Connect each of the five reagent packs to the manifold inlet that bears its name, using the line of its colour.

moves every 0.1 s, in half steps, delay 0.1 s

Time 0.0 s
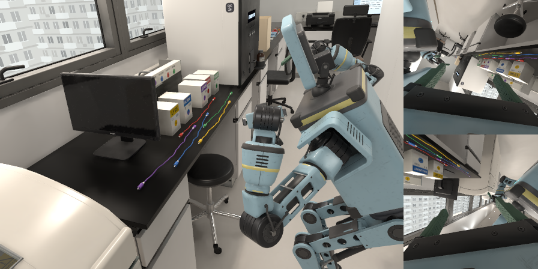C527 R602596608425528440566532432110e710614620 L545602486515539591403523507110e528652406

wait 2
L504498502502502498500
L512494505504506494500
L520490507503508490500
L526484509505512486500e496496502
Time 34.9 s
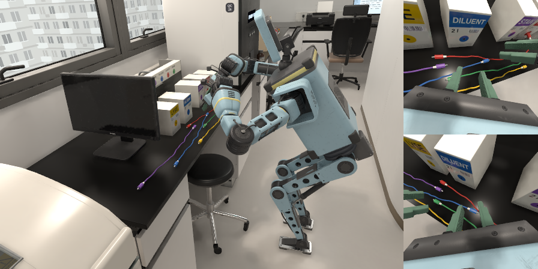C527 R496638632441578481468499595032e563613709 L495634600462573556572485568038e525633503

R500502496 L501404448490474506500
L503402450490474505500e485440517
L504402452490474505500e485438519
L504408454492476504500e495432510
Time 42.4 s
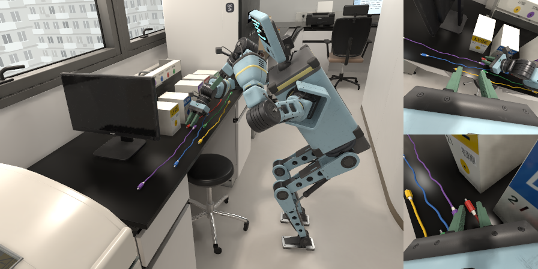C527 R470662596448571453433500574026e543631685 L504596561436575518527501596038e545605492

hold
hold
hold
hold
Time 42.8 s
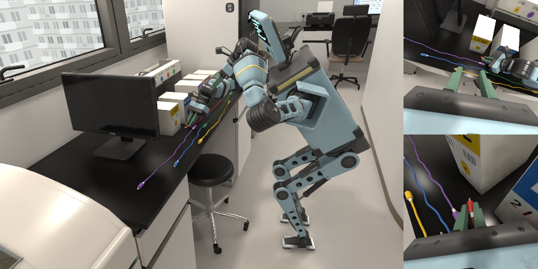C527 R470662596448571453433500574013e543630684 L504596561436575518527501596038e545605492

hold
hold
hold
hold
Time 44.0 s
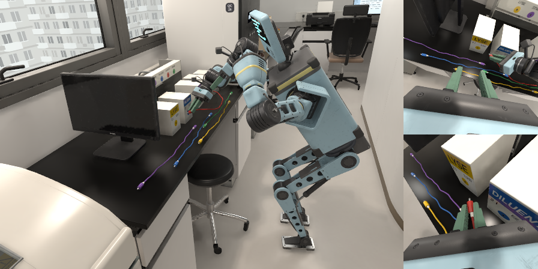C527 R475641602441570460446503584013e543620690 L504596561436575518527501596038e545605492

R519418559494534496500
R503428568494536496500
R484442579494536498500
R468454586494536500500e511468527
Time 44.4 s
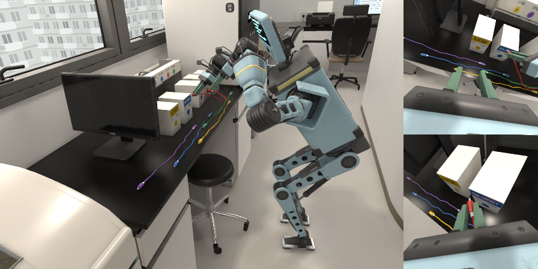C527 R479623615434570473470508595013e545610696 L504596561436575518527501596038e545605492

R457466592494536500500
R451472597492534500500
R449478599494532500500
R447480599494530500500
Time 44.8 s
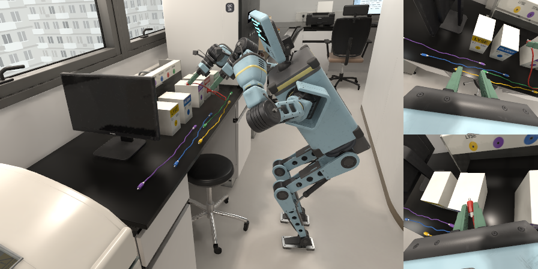C527 R471615635428569489496513599013e548605702 L504596561436575518527501596038e545605492

R447484597494526500500
R449490599496524502500e511494523
R449494599496522502500
R451496597496522502500
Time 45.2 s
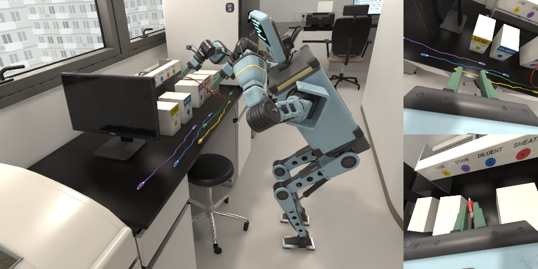C527 R459611657427569501517517597013e549604706 L504596561436575518527501596038e545604492

R453498591496520502500
R456494582496518502500
R469496560496514502500
R482498535498508502500
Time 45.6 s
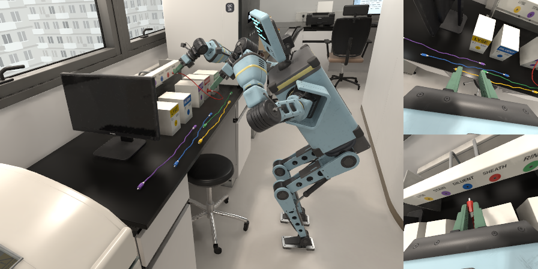C527 R449611677427568510531520593013e550604708 L503596561436575518527501596038e545604492

R493498514
R498498504500502500500
hold
hold
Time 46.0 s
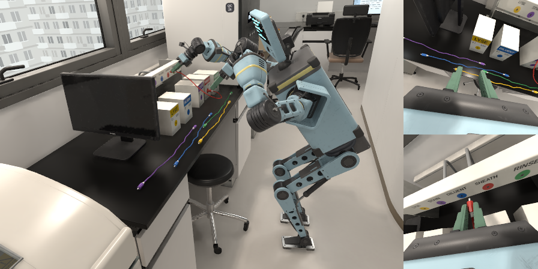C527 R447610682427568512535521591013e550604707 L504596561436575518527501596038e545604492

hold
R498506508
R499514520
R500526534
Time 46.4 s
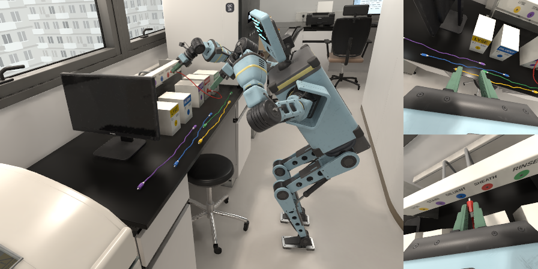C527 R447611683427568512535521591013e550604707 L504596561436575518527501596038e545604492

R498532544e512516533
R495534550
R492528544
R488518531
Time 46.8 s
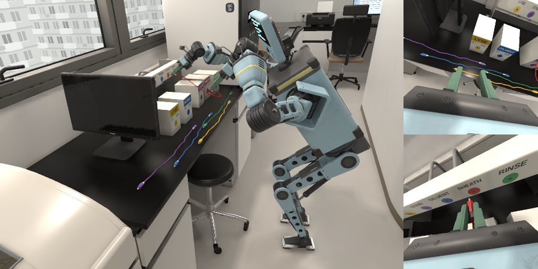C527 R446618693427568512535521591013e552608714 L504596561436575518527501596038e545605492

R485508519
R490502506
R496500502502502502500
hold
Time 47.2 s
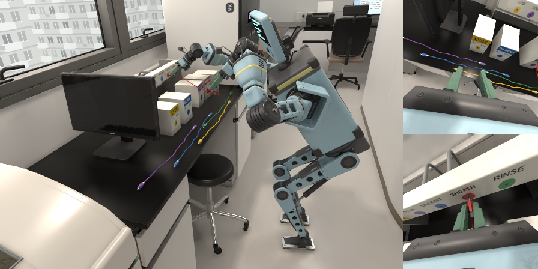C527 R444620696427568512535521591013e552609714 L504596561436575518527501596038e545605492

R500500500500500500500
hold
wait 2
R498500500
R494500500
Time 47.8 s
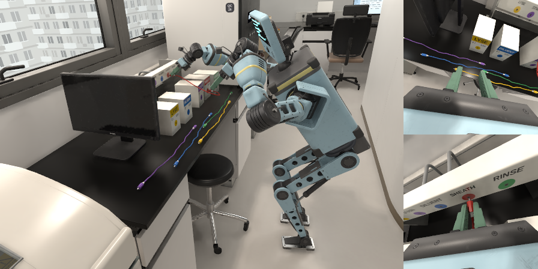C527 R444620696427567513535521591013e552609714 L504596561436575518527501596038e545605492

R490500501
R490500503
R488498503500500502500
R484496505
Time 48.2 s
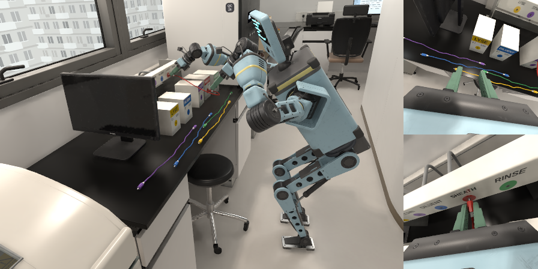C527 R443620697428568513535520591013e551609712 L504596561436575518527501596038e545605492

R482496507500500504500
R480496509502500506500
R476494509502500508500
R473494511503500510500
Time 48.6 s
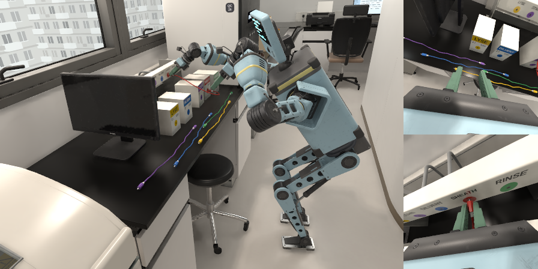C527 R442620697428568513535520591013e550608710 L504596561436575518527501596038e545605492

R471492512
R471492512
R469492514
R465494514
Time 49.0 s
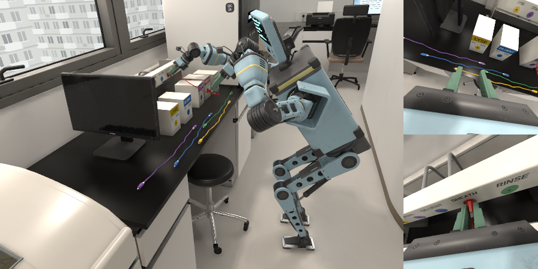C527 R441619697428568512535520591014e550608708 L504596561436575518527501596038e545605492

R465494514503502510500
R465496514
R494506502500500500500
hold
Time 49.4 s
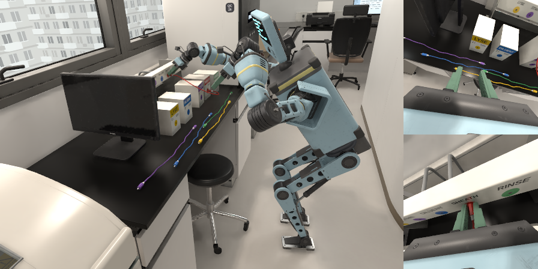C527 R439619698428568513535520591013e549607706 L505596560436574518527501596038e545605492

hold
hold
hold
hold
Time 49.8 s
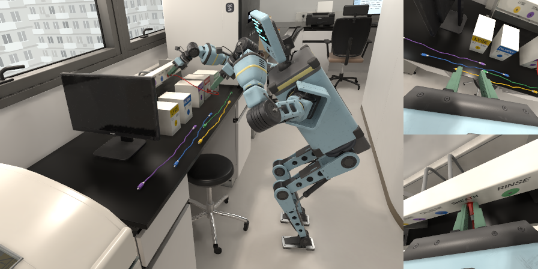C527 R439619698428568513535520591013e549607707 L504596561436575518527501596038e545605492

R496506500
R498506500500498500517
hold
hold
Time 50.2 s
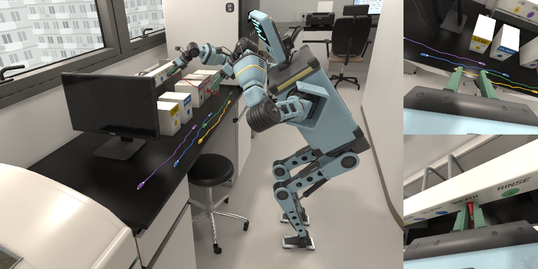C527 R439619698428568513535520592013e549607708 L504596561436575518527501596038e545605492

hold
hold
hold
hold
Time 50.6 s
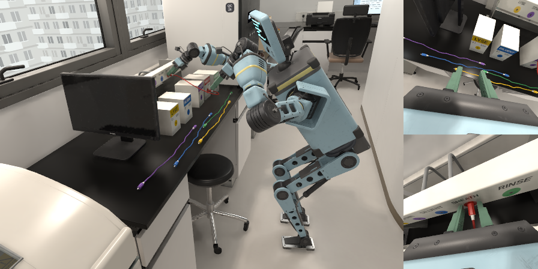C527 R439620698428568512535520592030e549608708 L504596561436575518527501596038e545605492

R498502500
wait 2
R506494500
R514484497
R528468495500502500500
R538456490500506500500
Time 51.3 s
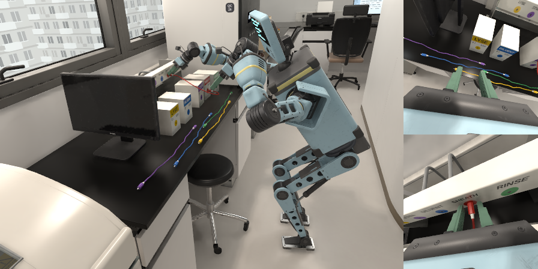C527 R441618697428568512535520592030e550607709 L503596561436575518527501596038e545605492

R547450486500514498500
R553448479500524496500
R555448477502530496500
R551454475502532496500e503458478
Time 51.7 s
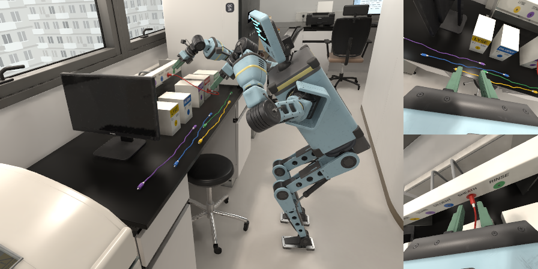C527 R450608694431569520545519587030e552602711 L504596561436575518527501596038e545605492

R543476470504532494500
R530498464504532492497
R515524479504530492500
R502540500504528492500
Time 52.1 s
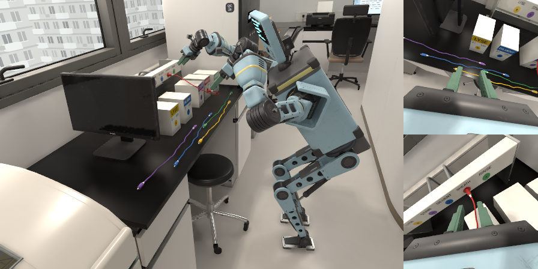C527 R460602688440571538565515574029e551596704 L504596561436575518527501596038e545605492

R497540514502520494500
R497524514500512496500
R499512510500506498500
hold
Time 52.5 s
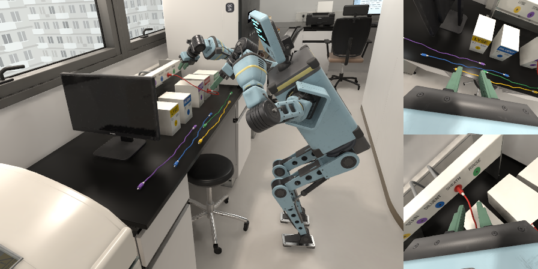C527 R460608689450573548577511563027e549597699 L503596561436575518527501596038e545605492

hold
hold
B499501496
B496505486
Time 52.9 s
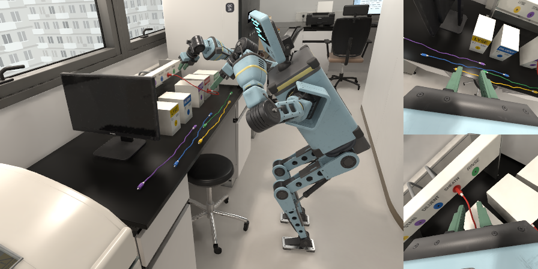C527 R460609690451573548577510562027e549598699 L504596561436575518527501596038e545605492

B493511472
B489517459
B486522447
B484525437
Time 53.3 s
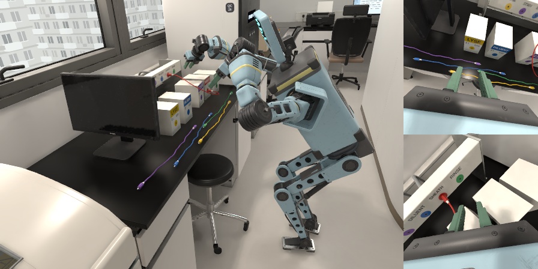C527 R471609700456573553583510555027e558598701 L502596568438575524537501593038e538605494

B483527431
B483529428
B483529429
B483527432
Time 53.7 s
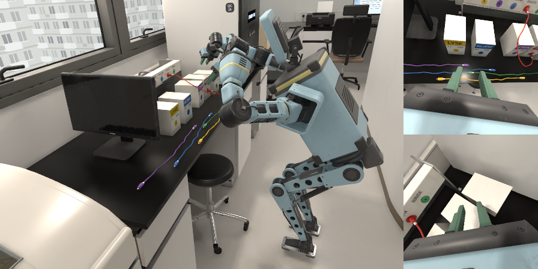C527 R498609719468573561593511536027e582598701 L500596583445575536555501583038e521605503

B485524438
B487520448
B490516460
B493511474
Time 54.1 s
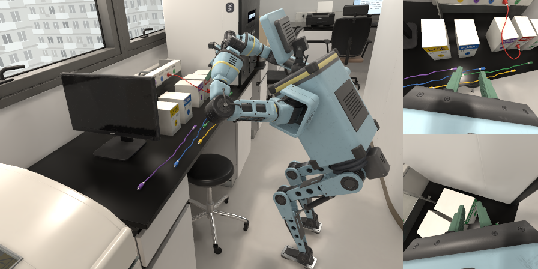C527 R521609729478573565597511521027e604598697 L501596594451575545568501573038e507605515

B497505488
hold
hold
hold
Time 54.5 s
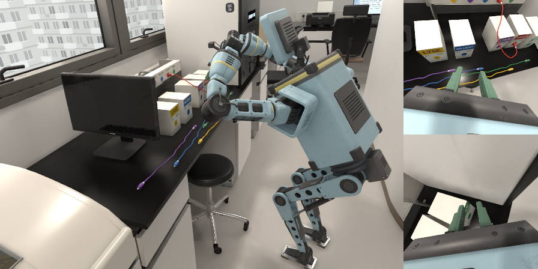C527 R528609731482573566598511516027e610598695 L502596598453575547572501570038e503605518

hold
R510508494500504500500
R519520487500510498500
R537538474498518496500
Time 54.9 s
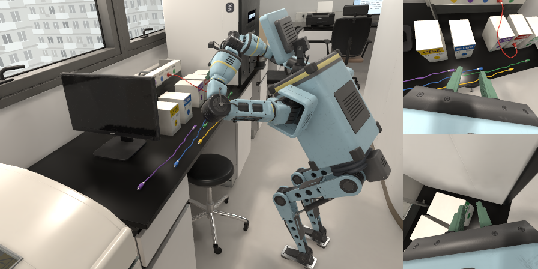C527 R530610730483573567599510514027e610598696 L502596598453575547572501570038e503605518

R550554461498526496500
R556568457498530496500e519516521
R556578453496530494500e521502517
R552586453496530494500e515502511
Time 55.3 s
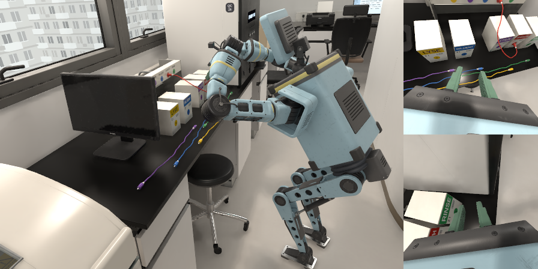C527 R540622722498573568600508495027e613603700 L502596598453575547572501570038e503605518

R538592456496528494500e498502500
R503592474494528492500e471498475
R470584492494528492500e445498451
R458578504496524494500e443506445
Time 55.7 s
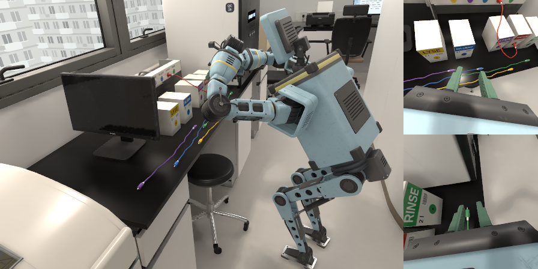C527 R545639715513575565597503476027e612603699 L502596598453575547572501570038e503605518

R462568508498516498500e452522456
R476554507498508500500e473528475
R490536505
R498516502
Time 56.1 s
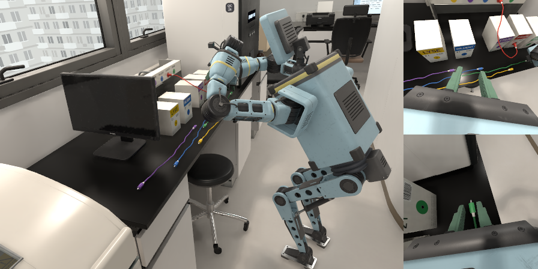C527 R538655716524575561593500464027e602607690 L502597598453575547572501570038e503605518

hold
hold
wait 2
R500502502
R504504504
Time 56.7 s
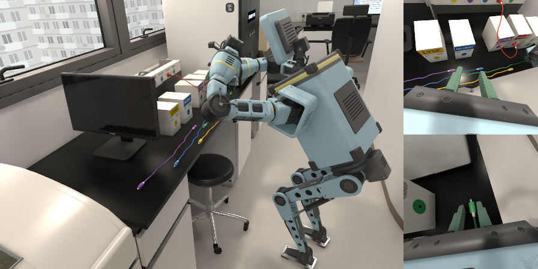C527 R538657716524576561593500464027e602608690 L502596598453575547572501570038e503605518

R508504506
R506506504
R504510502
R502512502
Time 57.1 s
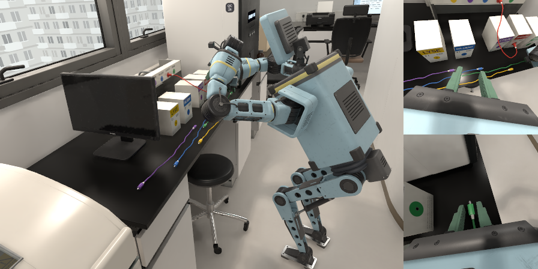C527 R539658717524576561593500464027e603608691 L502596598453575547572501570038e503605518

R500512502
R500512500
R500512498
R500512500
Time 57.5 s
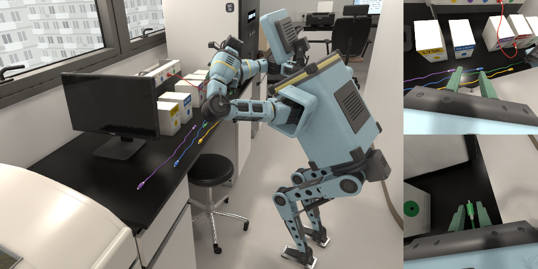C527 R539660717524576561593500464027e603610692 L502596598453575547572501570038e503605518

R500510500
R500500500
hold
hold
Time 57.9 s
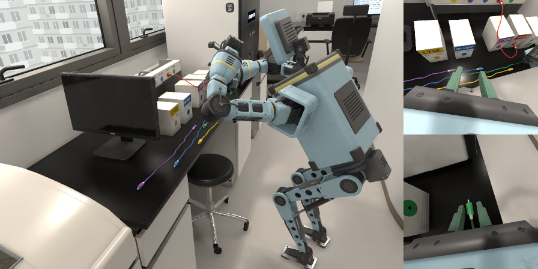C527 R539661717524575561593500464027e603610692 L502596598453575547572501570038e503605518

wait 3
R498500500
R498500498500498500473
hold
hold
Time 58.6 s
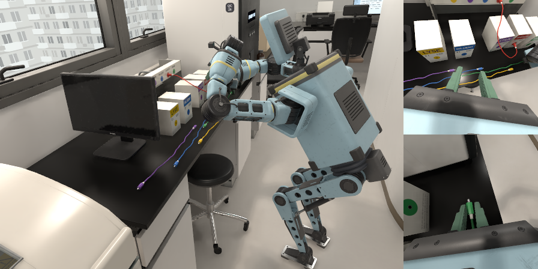C527 R539661717523576561594500465014e603610692 L502596598453575547572501570038e503605518

hold
hold
hold
R500500500500500500516
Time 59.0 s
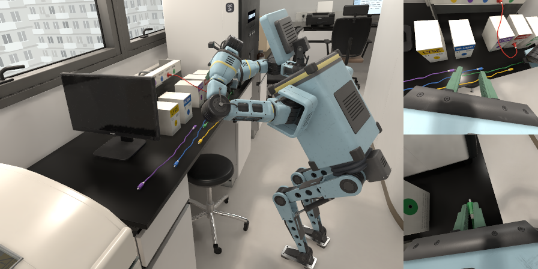C527 R539661717523576561594500465012e603610692 L502596598453575547572501570038e503605518

hold
hold
hold
R500496498
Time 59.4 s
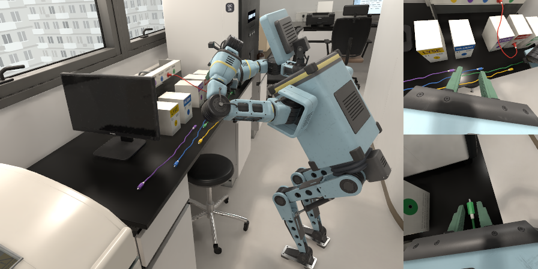C527 R539661717523576561594500465028e603610692 L502596598453575547572501570038e503605518

R498486496
R498478496
R498476496
R500484496
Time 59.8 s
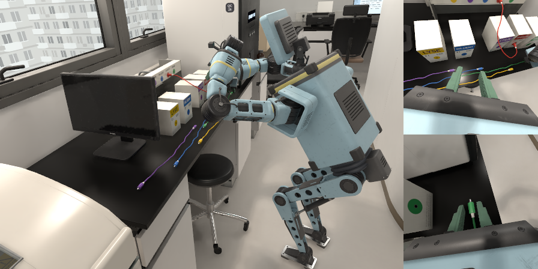C527 R539658716523576561594500465028e603609691 L502596598453575547572501570038e503605518

R500492498
hold
hold
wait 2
R502500504500502500500
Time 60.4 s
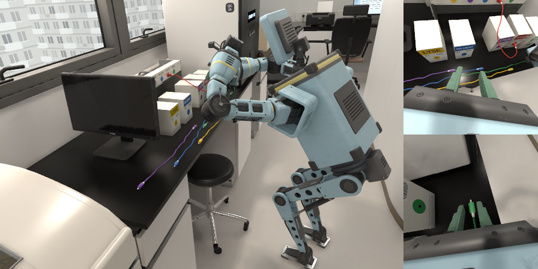C527 R539656716523576561594500465028e602608691 L502596598453575547572501570038e503605518

R502500506
R502500504500502500500
hold
hold
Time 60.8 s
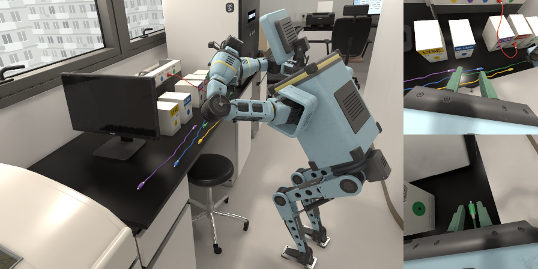C527 R539656716524576561593500463028e603608691 L502596598453575547572501570038e503605518

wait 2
R500504502
R500508502
R502510504
R502510504
R502512502
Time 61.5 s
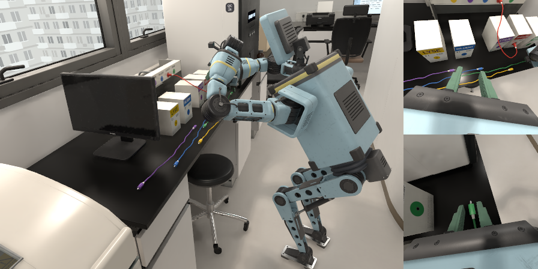C527 R539657717524576561593500463028e603609692 L502596598453575547572501570038e503605518

R500512500
R500512500
R500510500
R500512500
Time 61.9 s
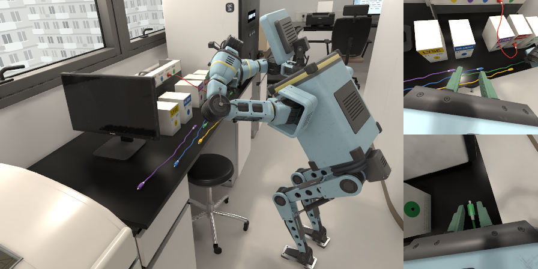C527 R539660717524576561593500463028e603610692 L502596598453575547572501570038e503605518

R498512500
R498512500
R500500500
hold
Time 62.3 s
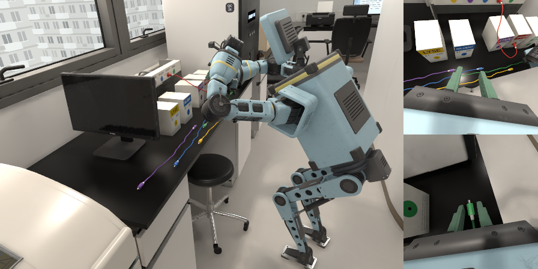C527 R539661717524575561593500463028e602611692 L502596598453575547572501570038e503605518

hold
hold
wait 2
R498500496
R496500494500502500471
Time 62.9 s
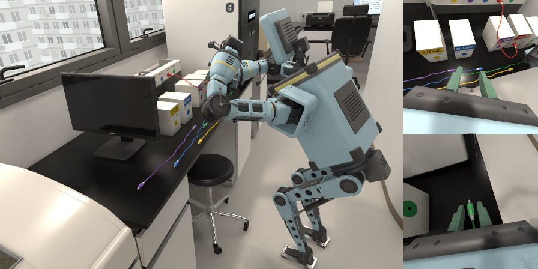C527 R539661717524576561593500463028e603611692 L502596598453575547572501570038e503605518

hold
R500500498
hold
hold
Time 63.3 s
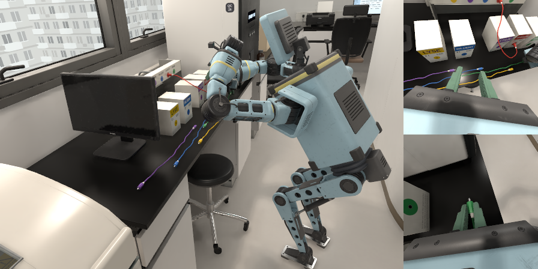C527 R539661716525575561593500463014e602611691 L502596598453575547572501570038e503605518

hold
R500486500 L490502503498498498500
R502470502500498500500 L474506507496494496504e500494504
R508450510500488500500 L453512516494488492500e499490510
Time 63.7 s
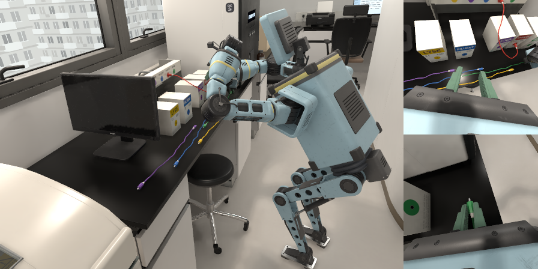C527 R539660716525575561593500463013e602611691 L501596598453575547571501570038e503605518

R515438517500480500500 L433514521492482490524e497488516
R515446523500472500500 L419514522491478488500e495486528
R511468525500466500500 L409514521489476487540
R497488526500462500500 L405514523489474487537
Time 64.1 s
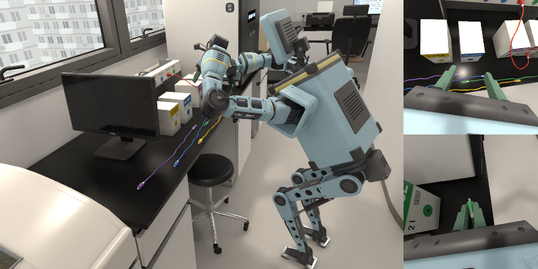C527 R542648720513576564598500479013e609603697 L485599603455582535560500580072e503602522

R487502523500462500500 L411516531491472486531
R483508517500462500500 L433520553493472488500
R485508511502462500500e529498521 L458524576495472490500e502470584
R488506507502464500500e531496520 L475524589496474492500e509470592
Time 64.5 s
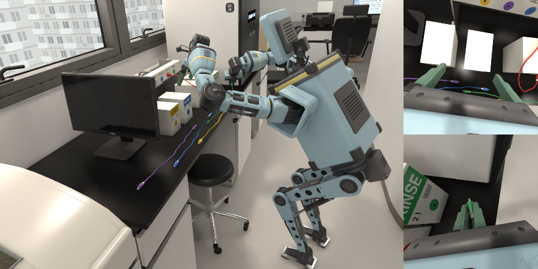C527 R539648724495576565600500508013e617603703 L468603612458589520543500590110e501600537

R492502502500464500500e533498522 L483522591498476494500e513478597
R492502500500462500500e533504522 L488524587498480494500
R492502498500462500500e537504522 L490520577498482496500
R492502496500462500500e537502520 L493514556500488496500
